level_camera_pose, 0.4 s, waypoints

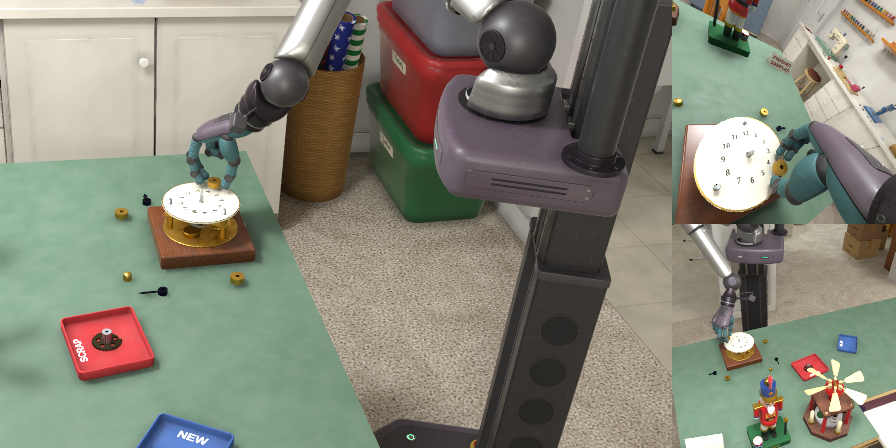R -120 879 1491, 1 100 0, -91 1 40, 30, tips 15 24 124, 24 69 126, 6 69 125, -10 40 66, -21 40 59. Base. Camera 977, 6 54 84, 99 -11 0
R470720623501600500409501540030t500500500i500500500m500500500r500500500l500500500 B500500500

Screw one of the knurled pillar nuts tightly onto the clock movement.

R470720623500600500418500442030r500501499 B499500500
